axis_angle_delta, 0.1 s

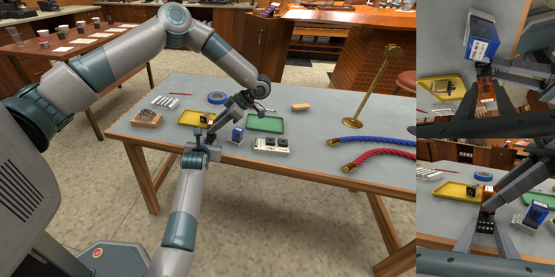R 478 478 20, 11 90 -42, 99 -12 0, 39. L 484 511 67, -64 6 -76, -10 -99 0, 34. Camera 526 -152 563, -7 77 -64, 100 8 -1

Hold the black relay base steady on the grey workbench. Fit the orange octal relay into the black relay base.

right position: 0.0 0.0 0.0; rotation: -0.90 0.24 -0.36 0.1; gripper: 0.0
left position: 0.0 0.1 -0.1; gripper: 0.0
